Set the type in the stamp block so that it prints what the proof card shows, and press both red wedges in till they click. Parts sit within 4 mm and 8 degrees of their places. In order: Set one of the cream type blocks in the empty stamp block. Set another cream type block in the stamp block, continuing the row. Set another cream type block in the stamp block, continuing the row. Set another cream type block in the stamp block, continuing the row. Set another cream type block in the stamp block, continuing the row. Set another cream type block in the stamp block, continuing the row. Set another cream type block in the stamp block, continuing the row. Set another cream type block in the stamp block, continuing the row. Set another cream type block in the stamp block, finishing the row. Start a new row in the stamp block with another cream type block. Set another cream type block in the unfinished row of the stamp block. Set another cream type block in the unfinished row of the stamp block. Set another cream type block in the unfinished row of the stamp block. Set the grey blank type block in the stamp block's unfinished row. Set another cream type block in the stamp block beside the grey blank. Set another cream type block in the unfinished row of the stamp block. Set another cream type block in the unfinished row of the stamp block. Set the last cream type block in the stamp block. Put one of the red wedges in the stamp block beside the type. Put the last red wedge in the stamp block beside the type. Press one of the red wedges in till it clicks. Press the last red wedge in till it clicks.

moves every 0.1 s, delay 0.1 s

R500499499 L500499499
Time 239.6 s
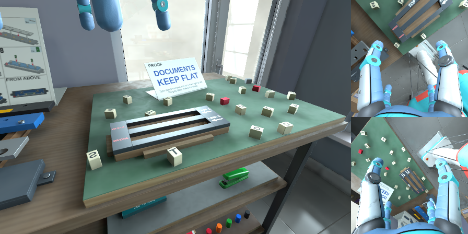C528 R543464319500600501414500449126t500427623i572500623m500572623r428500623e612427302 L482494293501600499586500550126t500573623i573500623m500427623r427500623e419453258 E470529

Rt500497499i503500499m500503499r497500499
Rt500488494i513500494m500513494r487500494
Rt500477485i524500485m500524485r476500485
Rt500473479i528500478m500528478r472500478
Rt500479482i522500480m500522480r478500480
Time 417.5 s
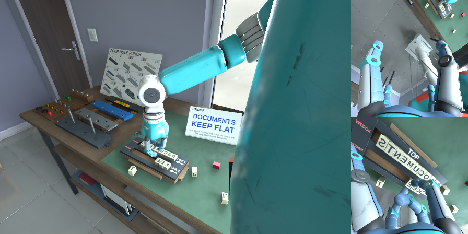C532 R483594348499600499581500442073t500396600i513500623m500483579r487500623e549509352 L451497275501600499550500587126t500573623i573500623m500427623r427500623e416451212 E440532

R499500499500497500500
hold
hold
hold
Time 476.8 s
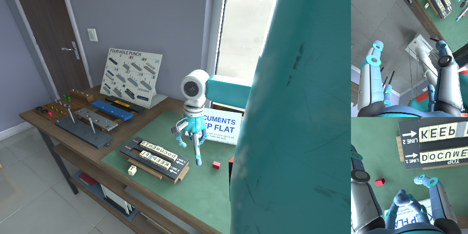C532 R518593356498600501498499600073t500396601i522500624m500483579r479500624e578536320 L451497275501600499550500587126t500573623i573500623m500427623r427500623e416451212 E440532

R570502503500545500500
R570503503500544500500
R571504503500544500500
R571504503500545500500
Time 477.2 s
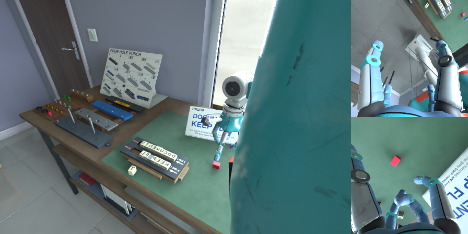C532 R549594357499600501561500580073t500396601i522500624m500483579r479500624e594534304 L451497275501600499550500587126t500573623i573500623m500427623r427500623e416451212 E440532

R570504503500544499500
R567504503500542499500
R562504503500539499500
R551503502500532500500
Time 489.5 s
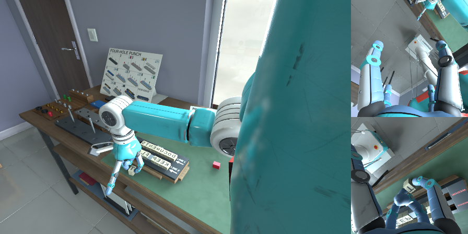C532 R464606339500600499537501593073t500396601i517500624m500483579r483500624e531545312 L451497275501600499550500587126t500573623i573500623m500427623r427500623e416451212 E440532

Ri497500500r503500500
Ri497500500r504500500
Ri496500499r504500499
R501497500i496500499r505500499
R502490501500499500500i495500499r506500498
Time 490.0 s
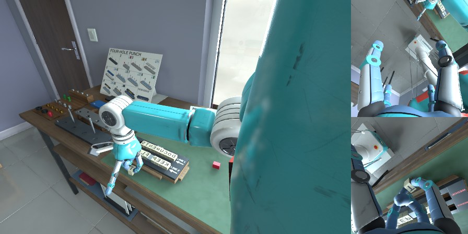C532 R464606339500600499537501593073t500396601i514500625m500483579r486500625e531545312 L451497275501600499550500587126t500573623i573500623m500427623r427500623e416451212 E440532

R504481505500496500500i495500498r506500497
R510473516500487500500i494500497r506500497
R518471527500478500500i494500497r506500497
R525477537500471500500
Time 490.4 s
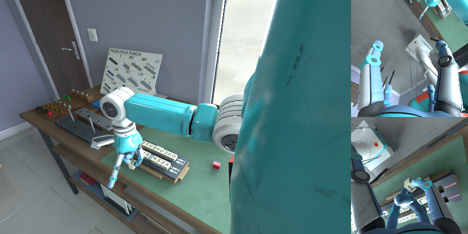C532 R466599343500600500529500596073t500396600i514500625m500483579r488500624e533544315 L451497275501600499550500587126t500573623i573500623m500427623r427500623e416451212 E440532

R528486542500467500500
R528496543500466500500
R528505543500465500500
R528514542500466500500
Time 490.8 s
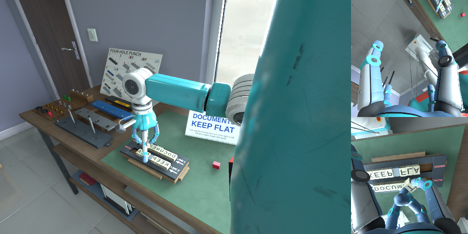C532 R477593360499600500483499599073t500396600i514500625m500483579r487500624e543537328 L451497275501600499550500587126t500573623i573500623m500427623r427500623e416451212 E440532

R526519539500469500500
R519519528500477500500
R512516517500486500500
R505512507500493500500
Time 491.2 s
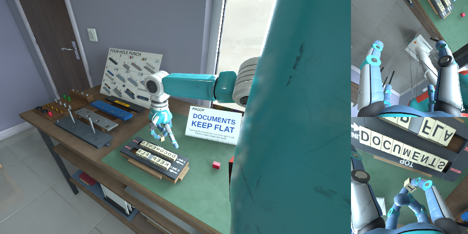C532 R487600376498600500443499582073t500396600i514500625m500483579r487500624e546532335 L451497275501600499550500587126t500573623i573500623m500427623r427500623e416451212 E440532

R502508502
R500505499
R500503499
hold
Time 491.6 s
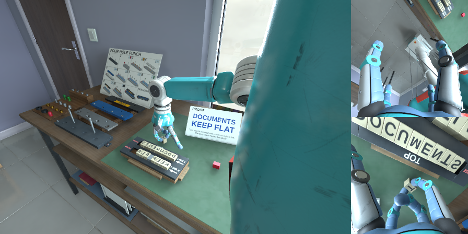C532 R488605378498600500438499579073t500396600i514500625m500483579r487500624e545531336 L451497275501600499550500587126t500573623i573500623m500427623r427500623e416451212 E440532

hold
hold
R501499499
R501500499
hold
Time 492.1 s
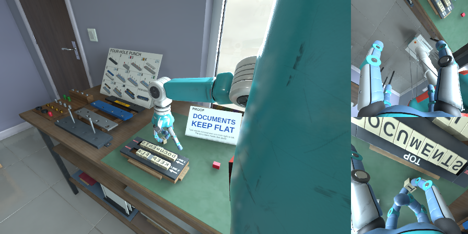C532 R488606377499600500438499579073t500396600i514500625m500483579r487500624e545532335 L451497275501600499550500587126t500573623i573500623m500427623r427500623e416451212 E440532

hold
hold
R500500500
hold
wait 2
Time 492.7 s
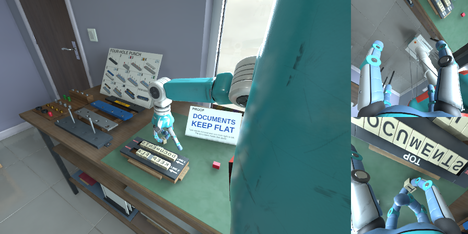C532 R488606377498600500438499579073t500396600i514500624m500483579r487500624e544532335 L451497275501600499550500587126t500573623i573500623m500427623r427500623e416451212 E440532

Ri503500500r497500500
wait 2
Ri503500500r497500500
Ri503500500r497500500
hold
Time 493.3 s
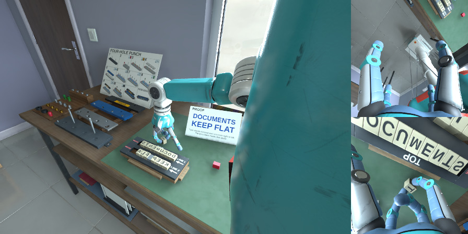C532 R488606377499600500438499579073t500396600i517500624m500483579r484500624e544532335 L451497275501600499550500587126t500573623i573500623m500427623r427500623e416451212 E440532

Ri503500500r497500500
Ri503500500r497500500
hold
Ri503500500r497500500
hold
Ri503500500r497500500
R501498499500499501500
R501492499500495501500i502500499r497500499
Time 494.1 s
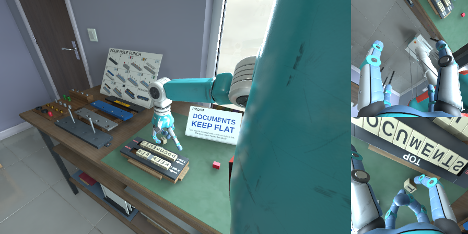C532 R488606377499600500438499579073t500396600i522500624m500483579r479500624e544532335 L451497275501600499550500587126t500573623i573500623m500427623r427500623e416451212 E440532

R501486500500488500500i501500499r498500499
R501486500500475500500i500500499r499500499
R501488499500463500500
R501491499500455500500
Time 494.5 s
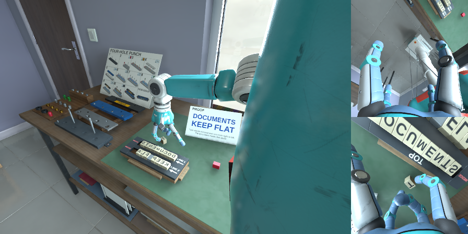C532 R488602378498600500424498565073t500396600i524500623m500483579r477500623e547530337 L451497275501600499550500587126t500573623i573500623m500427623r427500623e416451212 E440532

R501492500500452500500
R500494501500452500500
R500495501500452500500
R500496500500453500500
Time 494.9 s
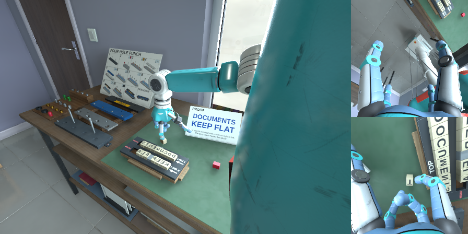C532 R488599378497600500400497502073t500396600i523500623m500483579r477500623e549526341 L451497275501600499550500587126t500573623i573500623m500427623r427500623e416451212 E440532

R500497500500457500500
R500498500500469500500
R501498500500481500500
hold
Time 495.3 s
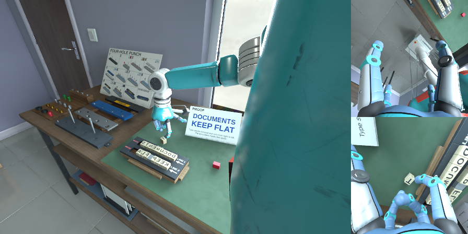C532 R488598378498600499416498445073t500396600i523500623m500483579r477500623e549522344 L451497275501600499550500587126t500573623i573500623m500427623r427500623e416451212 E440532

R500499500500498500500
hold
hold
R501503499
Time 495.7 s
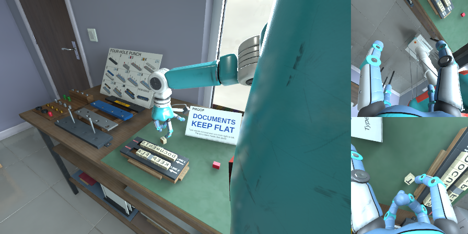C532 R488598378498600499421498439073t500396600i523500623m500483579r477500623e549522344 L451497275501600499550500587126t500573623i573500623m500427623r427500623e416451212 E440532

R500508499
R500512499
R500514500
R501512500
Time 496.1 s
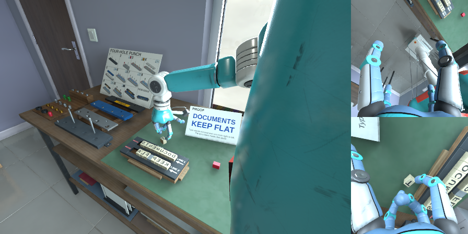C532 R487602378498600499420498439073t500396600i523500623m500483579r477500623e547523343 L451497275501600499550500587126t500573623i573500623m500427623r427500623e416451212 E440532

R501507500500499500500
R501502500
hold
R500499499
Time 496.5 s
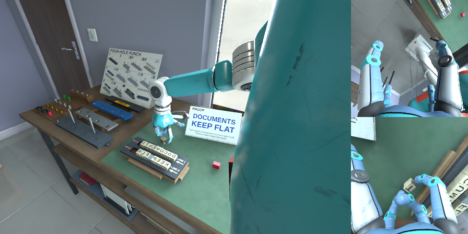C532 R488606378498600499421498439073t500396600i523500623m500483579r477500623e545524342 L451497275501600499550500587126t500573623i573500623m500427623r427500623e416451212 E440532

hold
Ri497500501r503500501
hold
hold
Ri497500501r503500501
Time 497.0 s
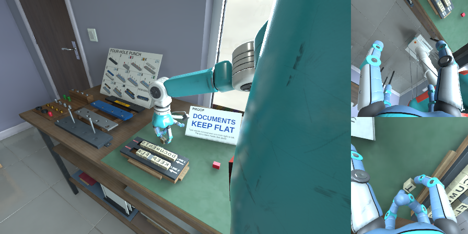C532 R488606378498600499421498439073t500396600i522500624m500483579r478500624e545525342 L451497275501600499550500587126t500573623i573500623m500427623r427500623e416451212 E440532

Ri497500500r503500500
Ri497500500r503500500
Ri496500499r504500499
Ri496500499r504500499
Ri496500499r504500499
Ri496500499
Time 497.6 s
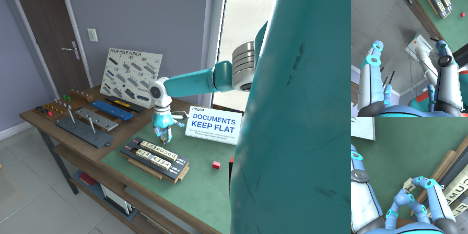C532 R488606378498600499421498439073t500396600i517500624m500483579r483500624e545525342 L451497275501600499550500587126t500573623i573500623m500427623r427500623e416451212 E440532

Ri496500499r503500500
Ri496500499
Ri495500499
R500497499500501500500i495500498r505500499
R496489496500507500500i494500498r506500498
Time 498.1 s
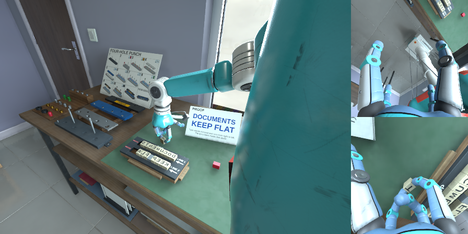C532 R488606378498600499421498439073t500396600i516500624m500483579r483500625e545525342 L451497275501600499550500587126t500573623i573500623m500427623r427500623e416451212 E440532

R491479491500514500500
R482474483500526500500
R474474476500538500500
R469480472500544500500
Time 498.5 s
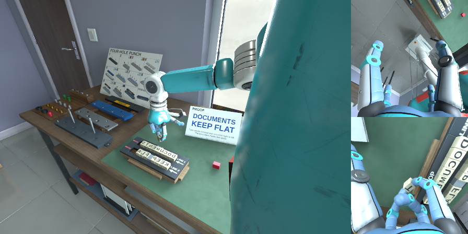C532 R483599374498600499410498457073t500396600i516500624m500483579r483500625e546524342 L451497275501600499550500587126t500573623i573500623m500427623r427500623e416451212 E440532

R469487472500545500500
R469495472500545500500
R471500474500542500500
R478503480500532500500
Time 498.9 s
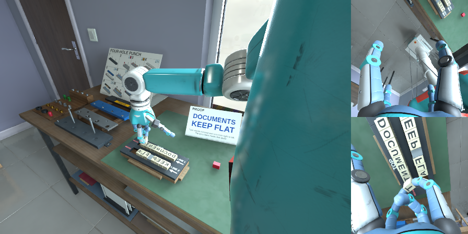C532 R470593362498600499402498521073t500396600i516500624m500483579r483500625e538529337 L451497275501600499550500587126t500573623i573500623m500427623r427500623e416451212 E440532

R486503488500521500500
R494502494500511500500
hold
hold
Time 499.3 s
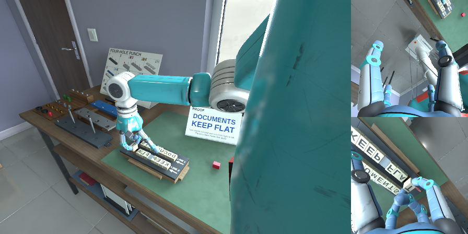C532 R463595356498600499415499553073t500396600i516500624m500483579r483500625e532533332 L451497275501600499550500587126t500573623i573500623m500427623r427500623e416451212 E440532

hold
hold
R502501501500499500500
R503504502500498500500
R503506502
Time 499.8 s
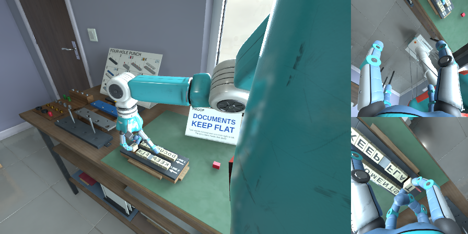C532 R464596357498600499415499552073t500396600i516500624m500483579r483500625e532533332 L451497275501600499550500587126t500573623i573500623m500427623r427500623e416451212 E440532

R503506502
R503506501
R503506501
R502505500
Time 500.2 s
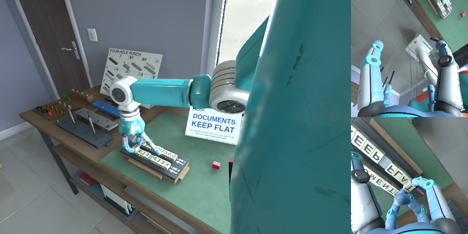C532 R465599357498600499414499552073t500396600i516500624m500483579r483500625e532533332 L451497275501600499550500587126t500573623i573500623m500427623r427500623e416451212 E440532

R501505499
R501503499
hold
hold
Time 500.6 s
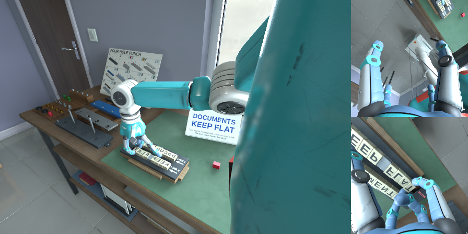C532 R465601357498600499414499552073t500396600i516500624m500483579r483500625e532533331 L451497275501600499550500587126t500573623i573500623m500427623r427500623e416451212 E440532

Ri503500500r497500500
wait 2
Ri503500500r497500500
hold
Ri503500500r497500500
hold
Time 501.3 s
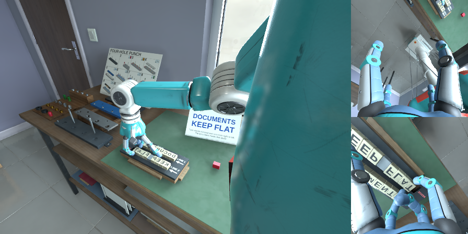C532 R465601357498600499414499552073t500396600i520500624m500483579r479500625e532533331 L451497275501600499550500587126t500573623i573500623m500427623r427500623e416451212 E440532

hold
Ri501500499r497500500
hold
Ri500500499
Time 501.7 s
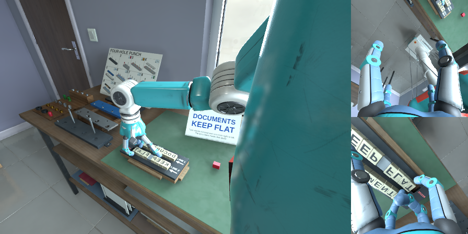C532 R465601357498600499414499552073t500396600i522500624m500483579r478500625e532533331 L451497275501600499550500587126t500573623i573500623m500427623r427500623e416451212 E440532

Rr497500500
R502497499500499500500
R507490498500496500500r497500500
R515482497500491500500r500500499
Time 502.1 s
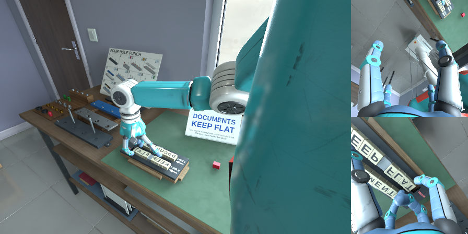C532 R465600357498600499414499551073t500396600i521500623m500483579r476500624e532533331 L451497275501600499550500587126t500573623i573500623m500427623r427500623e416451212 E440532

R531482495500480501500r502500499
R547487492500469500500
R559493490500461500500
R564497489500457500500r501500500
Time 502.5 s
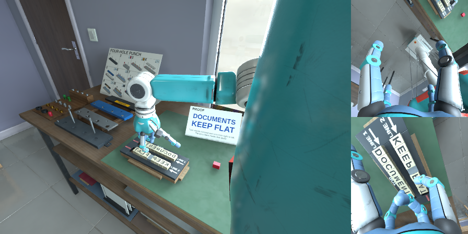C532 R480594355498600500402498518073t500396600i521500623m500483579r477500623e547532335 L451497275501600499550500587126t500573623i573500623m500427623r427500623e416451212 E440532

R566500488500455500500
R566503488499455500500
R566505488499455500500
R565505489500456500500
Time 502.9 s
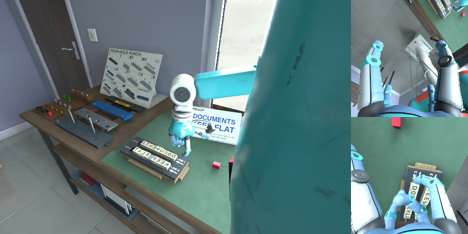C532 R508595351497600500411498454073t500396600i521500623m500483579r478500623e575522338 L451497275501600499550500587126t500573623i573500623m500427623r427500623e416451212 E440532

R561505489500459500500
R553504491500464500500
R536503494500475500500
R521503497500485499500
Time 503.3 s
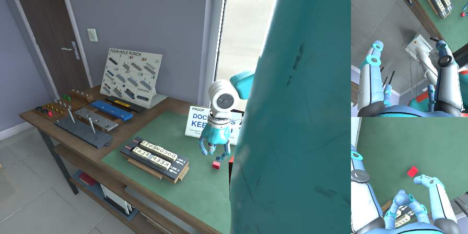C532 R532597347497600500450499413073t500396600i521500623m500483579r478500623e592505338 L451497275501600499550500587126t500573623i573500623m500427623r427500623e416451212 E440532

R509501499
R503499500500498500500
hold
hold
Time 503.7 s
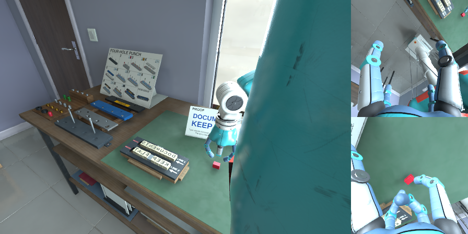C532 R535598346498600500459499409073t500396600i521500623m500483579r478500623e595502339 L451497275501600499550500587126t500573623i573500623m500427623r427500623e416451212 E440532

R499504500500502500500
R498510500500504500500
R499514500500504500500
R499515499
